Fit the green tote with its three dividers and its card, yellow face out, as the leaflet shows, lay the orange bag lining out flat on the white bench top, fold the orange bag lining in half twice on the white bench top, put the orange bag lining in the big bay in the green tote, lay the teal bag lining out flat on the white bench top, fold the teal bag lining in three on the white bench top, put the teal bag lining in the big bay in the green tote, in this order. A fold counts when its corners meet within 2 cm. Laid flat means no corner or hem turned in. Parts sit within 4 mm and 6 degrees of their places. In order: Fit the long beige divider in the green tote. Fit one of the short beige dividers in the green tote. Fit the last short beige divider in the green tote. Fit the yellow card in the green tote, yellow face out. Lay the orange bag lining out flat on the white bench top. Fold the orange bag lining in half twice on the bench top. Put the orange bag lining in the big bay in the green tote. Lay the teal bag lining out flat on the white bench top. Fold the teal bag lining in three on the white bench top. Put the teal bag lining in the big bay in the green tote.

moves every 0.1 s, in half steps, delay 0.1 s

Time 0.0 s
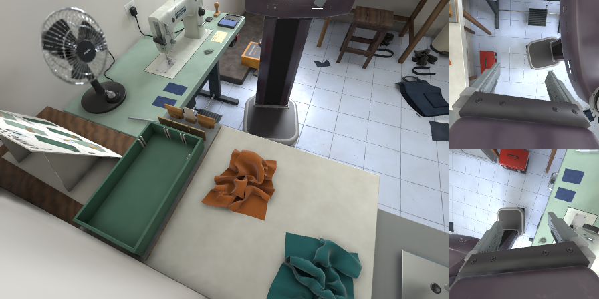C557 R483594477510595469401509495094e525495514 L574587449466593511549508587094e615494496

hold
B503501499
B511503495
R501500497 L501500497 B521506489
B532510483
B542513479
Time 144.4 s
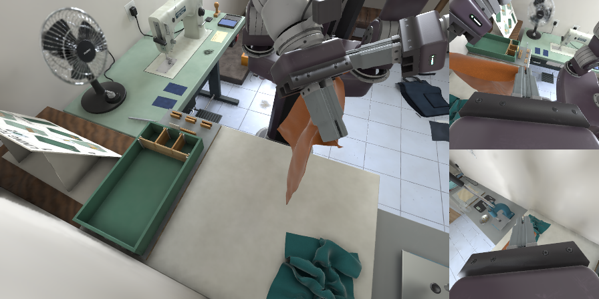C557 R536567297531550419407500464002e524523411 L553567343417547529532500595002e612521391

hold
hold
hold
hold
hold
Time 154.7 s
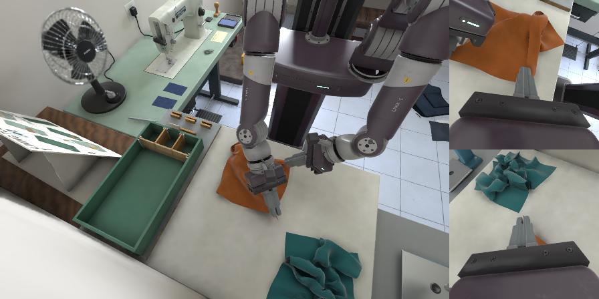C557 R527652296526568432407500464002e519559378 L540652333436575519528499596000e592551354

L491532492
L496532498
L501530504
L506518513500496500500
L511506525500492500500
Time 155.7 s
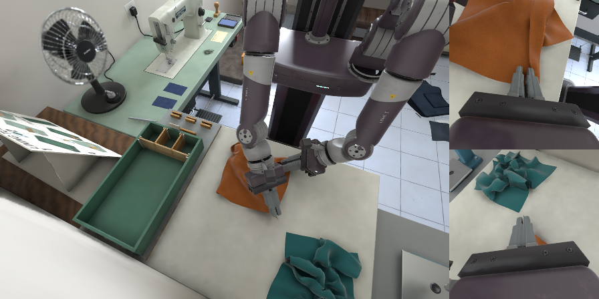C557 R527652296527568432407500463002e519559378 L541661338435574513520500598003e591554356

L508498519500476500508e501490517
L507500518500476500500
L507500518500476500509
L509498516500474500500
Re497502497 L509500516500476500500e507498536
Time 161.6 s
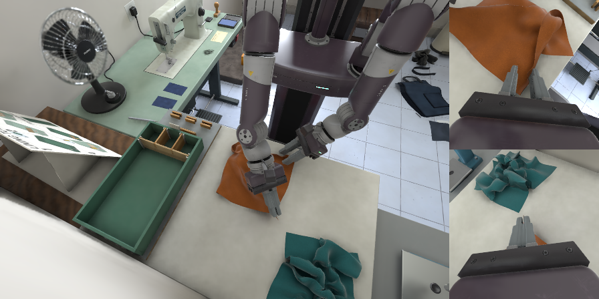C557 R528653296527568432407500463002e519559378 L541657343434574490485500599028e593548370

R506506516 L500488487500506500489
R503506510 L499500483500508500500
L499504483500508500500
L501512489500506500500
L500518494499504498500
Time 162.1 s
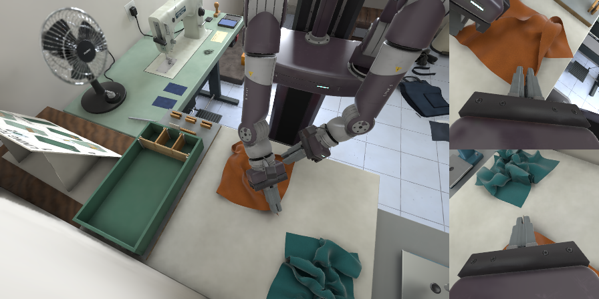C557 R528654299526568432407500463002e519559378 L541656339434575495491499600009e593549365

L500524497
L500528500500500497504
L502518506500492497500
L503506510499486498512
L504498515499482498500
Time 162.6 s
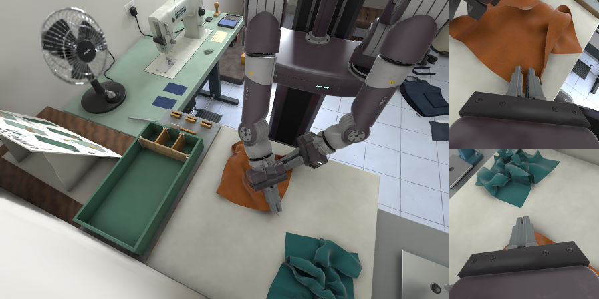C557 R528654299526568432407500463002e519559378 L541661338435576493489500599021e591553365

L504498515499482498507
L504500515499482498500
Re497502497 L504500515502482499508e504502533
L506498513502482499500e505498530
L506498513500484500500e502498524
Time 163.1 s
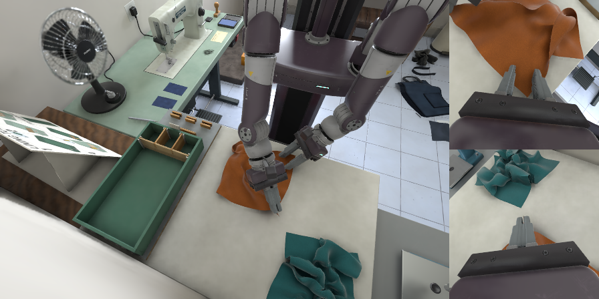C557 R528654299527568432407500463002e519559378 L542661342438576483473500596036e592552373

L503500510499490498500e499498514
L501500504e500500506
Le500500500
hold
hold
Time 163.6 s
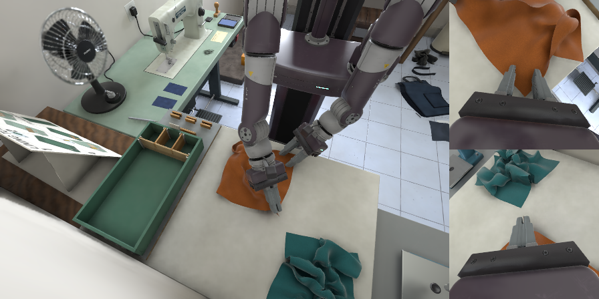C557 R528654299526568432407500463002e519559378 L543661343440577479467500594036e592552375

R501498502
hold
R503500500
hold
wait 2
L508498506
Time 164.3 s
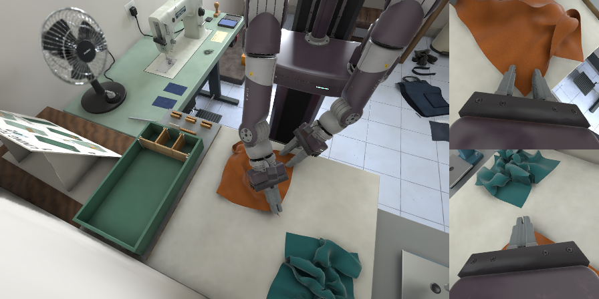C557 R529654298526568432407500463002e519559378 L543661343440577479467500594036e592552375

L513500510
L511504509501500502500
R501498504 L504508505
R506498516
R509498526
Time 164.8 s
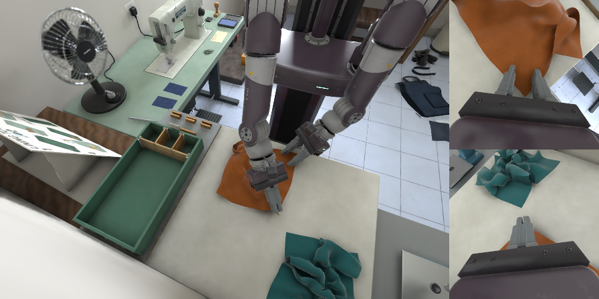C557 R529654300526568432407500463002e520559379 L545661344439576479467500594036e593552375

R508498519
R504498507
hold
hold
L501508504502500499492
L501508504502500499490
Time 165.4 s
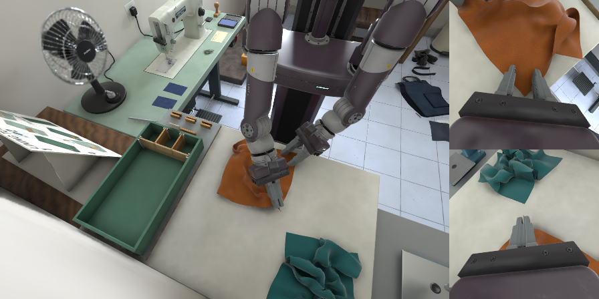C557 R530654302526568432407500463002e520558380 L545661344439576479467500594036e593552375

L501508504502500499493
L501508504502500499490
L501508504502500499492
L501508504502500499492
hold
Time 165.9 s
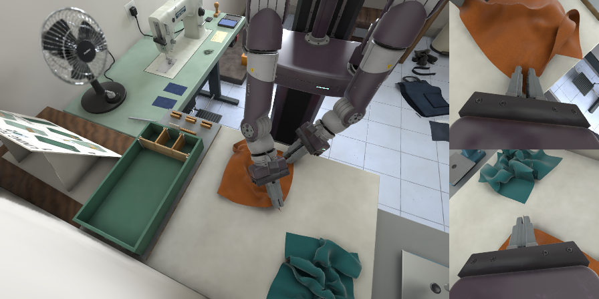C557 R530654302526568432407500463002e520558380 L545661344438576479467500594008e593552375

L501508504500500497495
hold
L501506504502500499500
L501504504
hold
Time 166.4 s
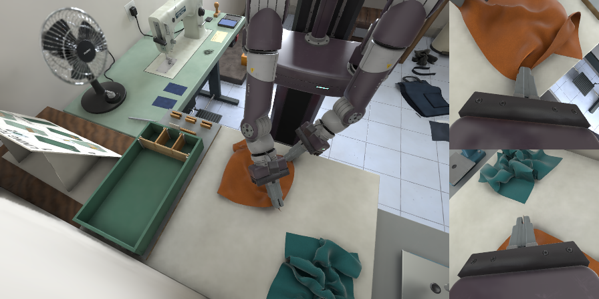C557 R530654302526568432407500463002e520558380 L545661344438576479467500594000e593552375

hold
L501506504
L506508500500502497500
L523508493500510497500
R501498502500502500500 L542508485500520497500
Re502500499 L552508477500524497500e535506460
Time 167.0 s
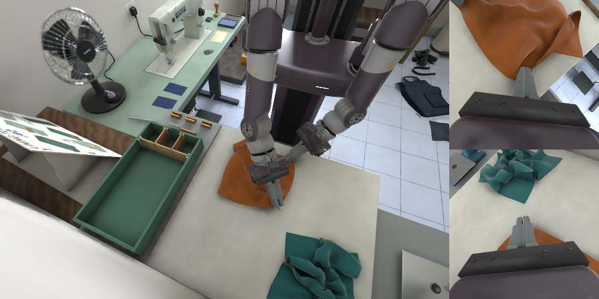C557 R530654302526568432407500464002e520557380 L547661343438576481471500596000e596552371

R501496502500502500500 L553508473502524499500e535508460
L551508467500526497500e534510453
R498496504500504500500 L550506463500526497500
R497498505 L548506457500526497500
R498496507 L545506451500526497500
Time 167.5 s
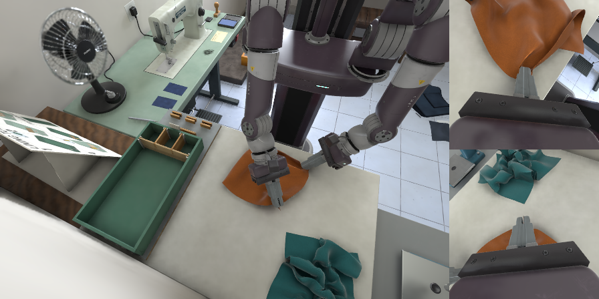C557 R530654303525568431406500466002e521556380 L560661334435576496494500600000e605553359

R495496507500502500500 L540506448500526497500
R492498509 L533506446500524500500
R491498511500504500500 L524506441500524500500
R489500512 L518506438500524500500
R485502513500504500500 L510508437500522500500
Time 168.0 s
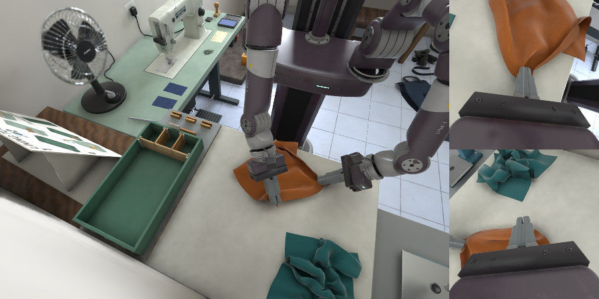C557 R528653305523568431405500468002e520555382 L568661320435575512517499598000e610559347

R482502513500504500500 L503508438500522503500
R482502513500504500500 L494508443500516503500
R480504514500504500500 L486508446498510501500
R480504514500506500500 L479508450498508501500
R480502514500506500500 L474508451498506501500
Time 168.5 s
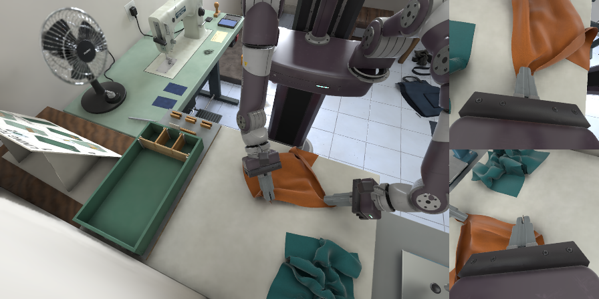C557 R524654308521568430404500472002e518555383 L567661305436573523533499595000e609570338

R479504515501504502500 L473508452498506501500
R478502514501504502500 L471508456498504501500
R485502510 L481508471498502501500
R494500505500502500500
hold
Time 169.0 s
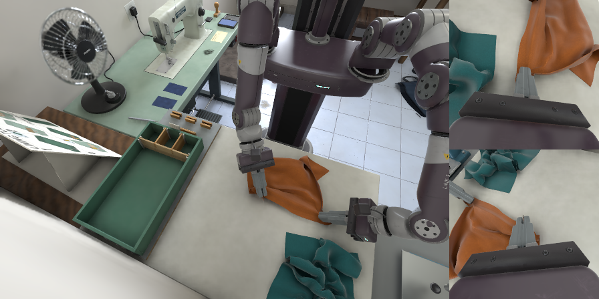C557 R520655311518568429403500475002e516555384 L561661295435571527537499593000e606578334

hold
hold
hold
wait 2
R494506502
R491514502
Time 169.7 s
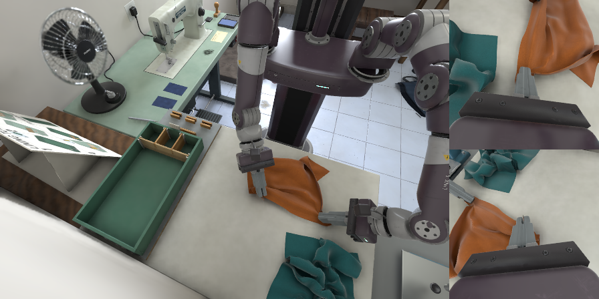C557 R519656311518568429403500475002e516555384 L562661295435571526537500593000e606577334

R491518502
R491516502500500500507
R488510502
R488504502501500502513
R492500499
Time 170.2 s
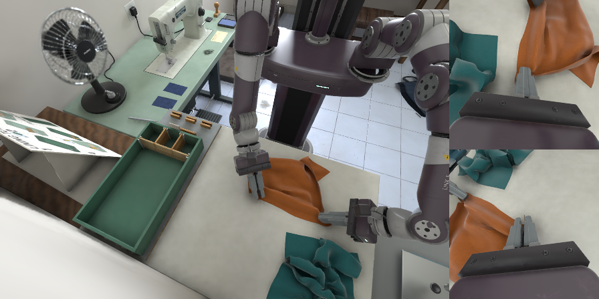C557 R517659311518568429403500475018e514558382 L562661295435571526537500593000e606577334

R494500500500500500509
R494500500500500500500
R494498500500498500500
R491480502500490500500
R490462506500478500504
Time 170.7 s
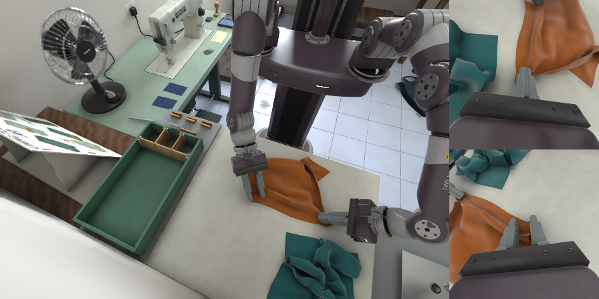C557 R515658311520568430404500473027e512558383 L562661295435571526537500593000e606577334

R491456508500462500500
R496464511500446500504
R499474514499434498500
R500480518499426498505
R500482521499422498500
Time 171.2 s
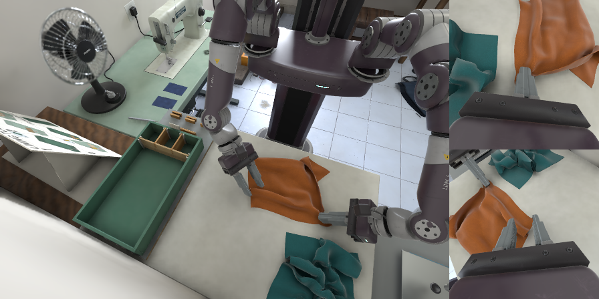C557 R514649313551567446428499430040e502556383 L562661295435571526537500593000e606577334

R498484523502426499500
R497492518502452499500
hold
hold
hold
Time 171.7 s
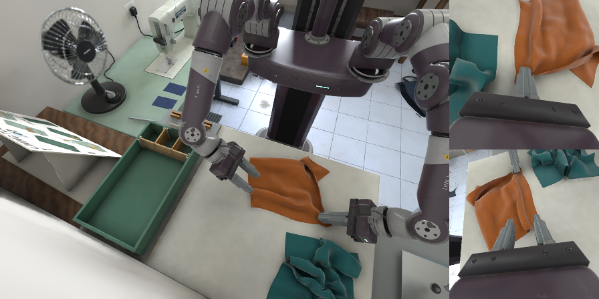C557 R514647316567567468457500410040e497561380 L562661295435571526537500593000e606577334

R510508487500500500486
R517518473500500500472
R520524468
R520524470500500500488
R520524470
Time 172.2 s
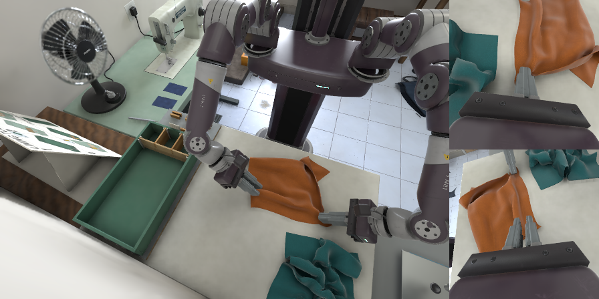C557 R517652310567567468457500410000e499567376 L562661295435571526537500593000e606577334

R515526474
R510530484
R505534493
R502534499
R499530498
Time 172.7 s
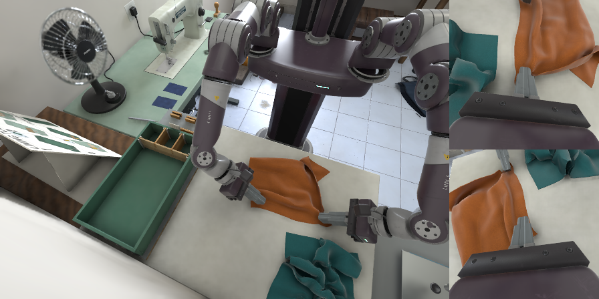C557 R520660306567567468457500410000e500575372 L562661295435571526537500593000e606577334

R489518491 L496508495500502500500
R482506481 L494508490
R477508475 L490508485500504500500
R474508472 L489508483501504502500
R474508472 L489508483
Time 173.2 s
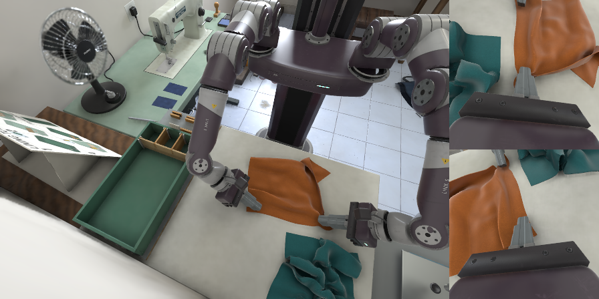C557 R515661302568566468457500410000e498583371 L560661292435570528539500592000e606582332

R478504477 L490506485501502502500
R485488489 L495490494500506503500
R491472502500502503518 L500476503500508503519
R498464510 L501470507500506503500
R500472513498500501520 L502474512500504503531
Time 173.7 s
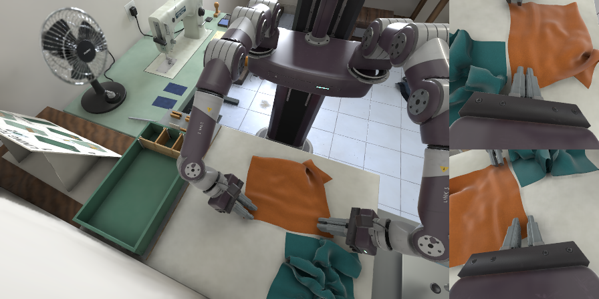C557 R512658299567567468456500410018e497581371 L559658291434568532543500590019e605582331

R502480512 L502482512
R501486510 L499486508501502502500
hold
hold
hold
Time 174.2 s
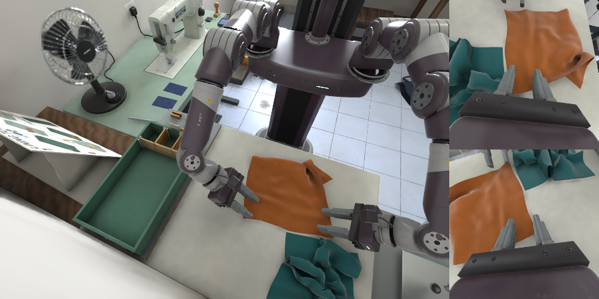C557 R512655301567567468457500410038e497578372 L559655292434567533545500589038e606581332

R506512513503480503504 L504510499500480503504
R510528521502464506500 L507522496500462503500
R507538518502472506500 L507530496500470500500
R502534509 L504530499500488500500
R500520503 L501520502
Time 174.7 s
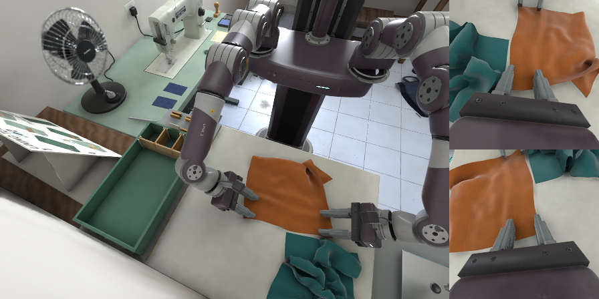C557 R513661303569570481473500404042e497588370 L560661291428566521528500596042e608579333

hold
hold
R501506502502500499490 L500506506502500499490
R501504502500500497490 L500506506500500500490
R501504504500500500492 L501506504502500499490
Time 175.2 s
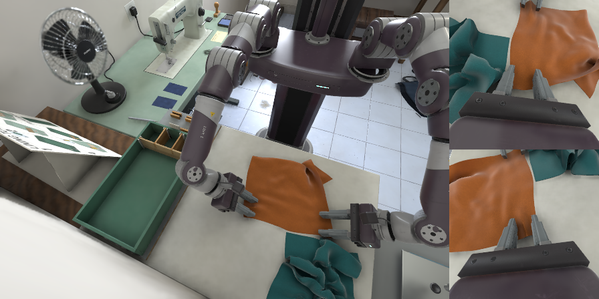C557 R513661303570569480473500404032e497590370 L561661291427566520527501596032e608580333

R501504504501500502490 L500506503500500497490
R501504504503500500492 L500506503502500499490
R501504502502502499490 L498506504500500500490
R501504502500502500493 L498506504500502500490
R501504504501500502494 L498506504500502497494
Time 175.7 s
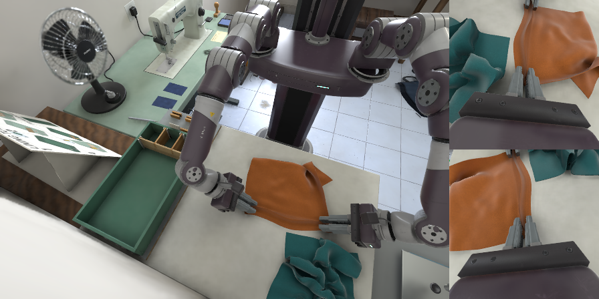C557 R513661303570569480473499404008e497589370 L561661291427566520527501596011e608580333

R501504504 L498504504500500497495
R501502502500500500500 L498504504500500500500
hold
L500502503
hold
hold
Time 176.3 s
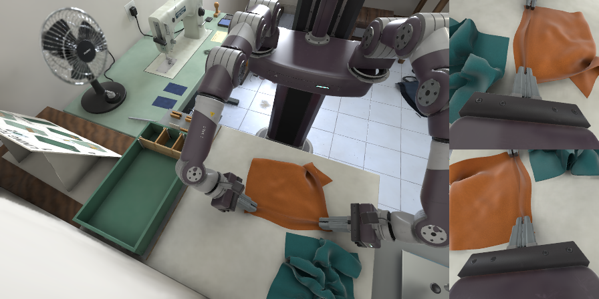C557 R513661303570569480473499404003e497589370 L561661291427566520527500596003e608580333

hold
R501476507 L498478507
R499448514 L496452508500500497500
R494424521500502500500 L492426512
R490414529500506497500 L489416517500502500500
R487406534499508496500 L484408519500504503500
R484400540498508494500 L480402520501504504500
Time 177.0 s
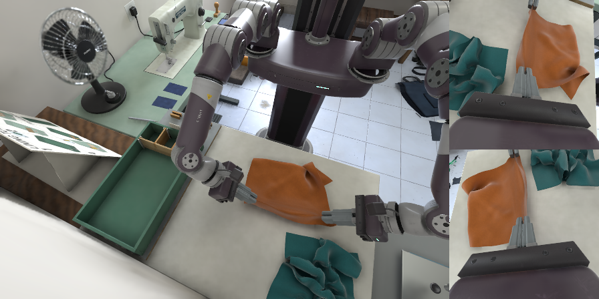C557 R512646307570568478470500405003e497569375 L559646293428566521528500596003e607565338

R481396542499510493500 L478398521
R481396542499510493500 L477398522504502505500
R478396536499510493500 L474398519504504505500
R475398529499510493500 L472400513502504506500
R469402519498510494500 L467404504502502506500
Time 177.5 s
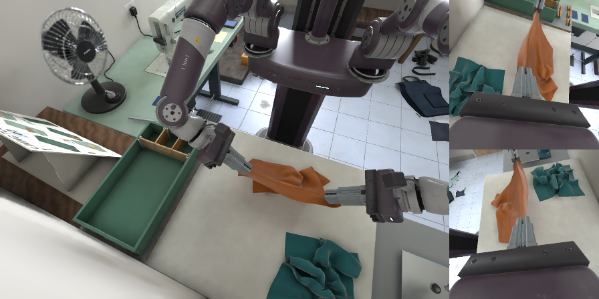C557 R507620317571564470461500408003e496549388 L553620298426563523530500595003e605551346

R462404508496510493500 L463406500502498509500
R457408499498510491500 L458406494502496509500
R454408492496512493500 L457408492502496509500
R453408490496512493500 L454410489502496509500
R453408490495512491500 L456410488502496509500
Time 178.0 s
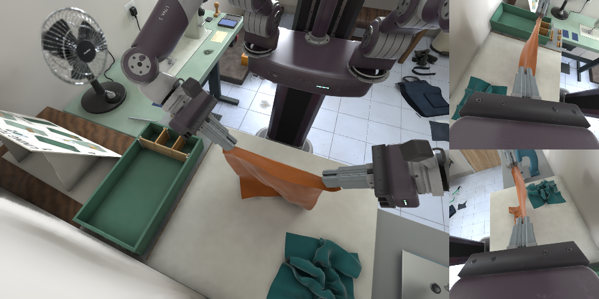C557 R496595317571559461452499412003e493543394 L542595297422558523528500596003e602545349

R453410490495512491500 L456410488502496509500
R455416490496510493500 L460416489502496509500
R472446495496506495500 L475444495
R490480501 L492478499
R500496503499502498500
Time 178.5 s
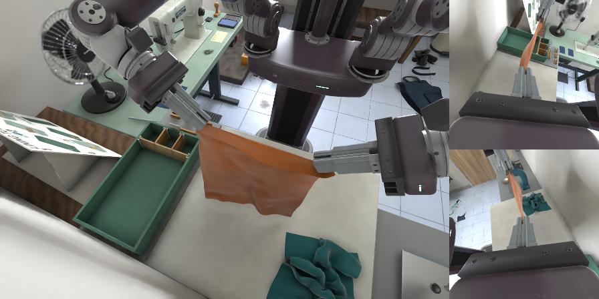C557 R486577314571553454445500416003e489545395 L532577295419554522526500597003e599546348

R503496503 L504500499500500503500
L503498500
hold
hold
hold
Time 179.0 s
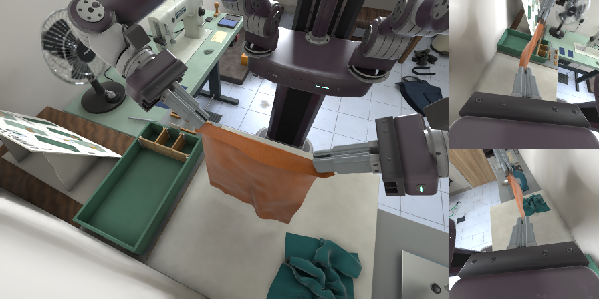C557 R486577314571553453445500417003e489545395 L532577294418553522526500597003e599546348

hold
hold
hold
hold
hold
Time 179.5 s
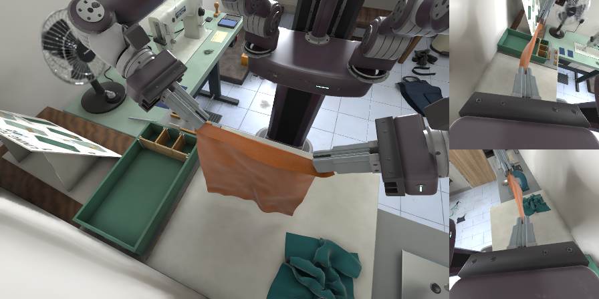C557 R486577314571553453445500417003e489545395 L532577294418553522526500597003e599546348

hold
hold
hold
hold
hold
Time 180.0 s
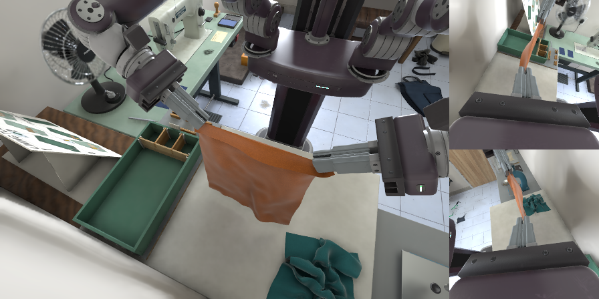C557 R486577314571553453445500417003e489545395 L532577294418553522526500597003e599546348

hold
hold
hold
hold
hold
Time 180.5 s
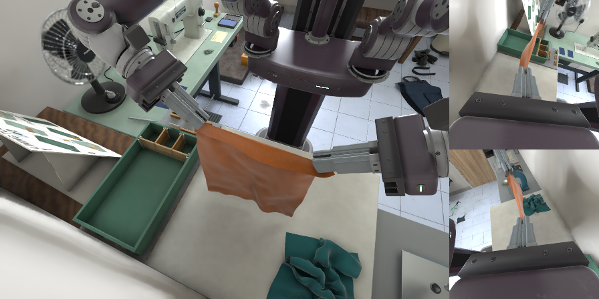C557 R486577314571553453445500417003e489545395 L532577294418553522526500597003e599546348

hold
hold
hold
hold
hold
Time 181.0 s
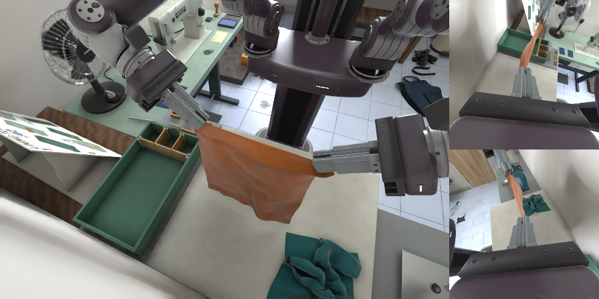C557 R486577314571553453445500417003e489545395 L532577294418553522526500597003e599546348

hold
hold
hold
hold
hold
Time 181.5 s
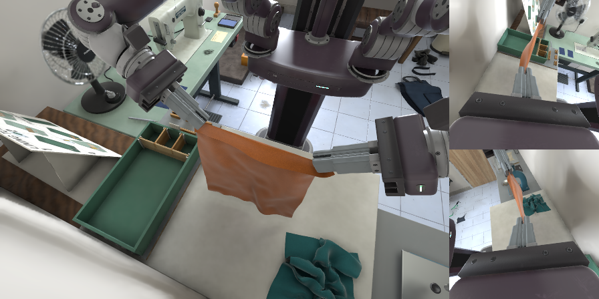C557 R486577314571553453445500417003e489545395 L532577294418553522526500597003e599546348

hold
hold
hold
hold
R503516510509502514500 L505516512496498485500
